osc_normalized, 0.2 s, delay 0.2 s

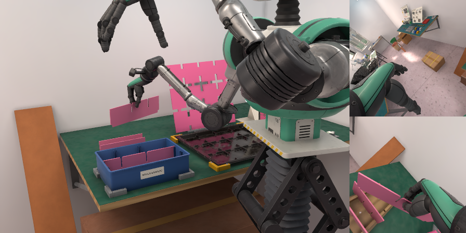R 382 -592 212, 6 -7 -100, 57 -82 9, 0, tips 15 37 124, 23 51 125, 6 52 124, -10 43 56, -22 42 51. L 428 171 534, 0 1 -100, -100 0 0, 96, tips 15 12 123, 21 -106 124, 4 -106 125, -13 -107 122, -28 -104 102. Base. Camera 486 895 592, -18 -94 -29, -98 19 -3

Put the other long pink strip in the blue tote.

[-0.002, 0.172, -0.001, 0.013, 0.001, 0.394, 1.00, 0.000, 0.000, 0.000, 0.000, 0.000, 0.000, 0.000, 0.000, 0.000, 0.000, 0.000, 0.000, 0.000, 0.000, 0.000, 0.000, 0.000, 0.000, 0.000, 0.000, 0.000, -1.00, 0.000, 0.000, 0.000, 0.000, 0.000, 0.000, 0.000, 0.000, 0.000, 0.000, 0.000, 0.000, 0.000, 0.000, 0.000, 0.000, 0.000, 0.000]
